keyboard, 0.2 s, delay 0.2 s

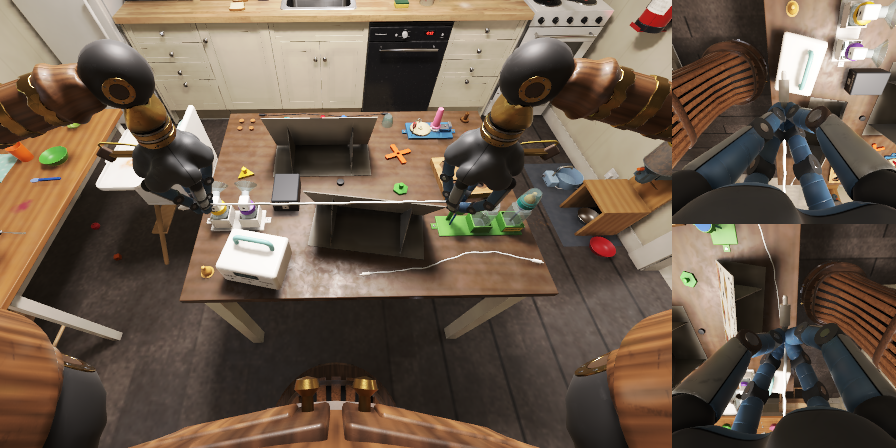R 262 500 375, -1 100 0, -70 0 -71, 0, tips 0 -8 179, 13 2 176, 2 10 180, -9 2 181. L -287 500 371, 0 100 0, -71 0 70, 0, tips 0 11 182, 9 0 183, 0 -9 183, -9 1 183. Base. Head 0 57. Camera 939, 0 84 54, 100 0 0

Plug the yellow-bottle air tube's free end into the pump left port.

R> w1 L> w1 B -3 53 0.1
